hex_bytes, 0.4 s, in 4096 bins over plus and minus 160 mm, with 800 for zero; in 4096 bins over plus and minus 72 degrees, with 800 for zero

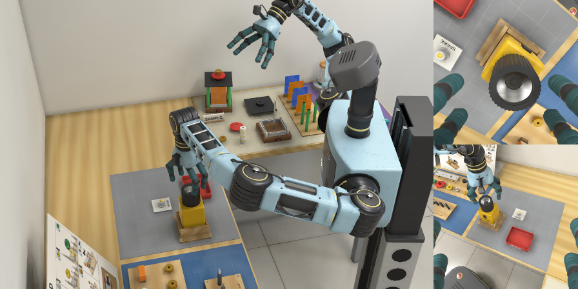R 86 835 1541, -60 62 -51, -60 7 79, 112, tips 19 -66 131, 19 66 131, -19 66 131, -19 -66 131. L -96 1114 1281, 0 100 0, 74 0 -67, 74, tips 19 45 131, 19 -45 131, -19 -45 131, -19 45 131. Base. Camera 1302, -1 61 80, 100 1 0

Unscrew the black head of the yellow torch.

80080080080080080000080080080080080080080080080080080080080583583A8008008005B78007D88008008228008008228008007DE800800800800
